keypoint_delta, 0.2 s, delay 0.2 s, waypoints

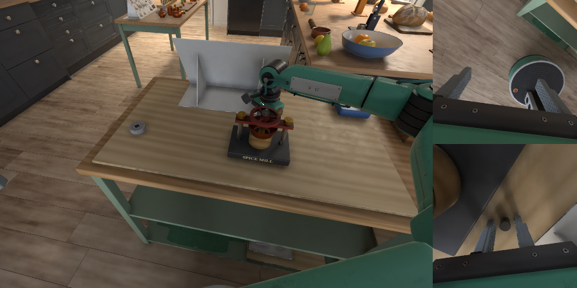R 179 501 583, 0 100 1, -55 0 83, 32. L -489 335 205, 0 100 0, 98 0 21, 110. Base. Camera 526, 0 72 69, 100 0 0

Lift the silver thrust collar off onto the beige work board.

R500490500499500500500500500 L501500500499500500499500500 B500499501
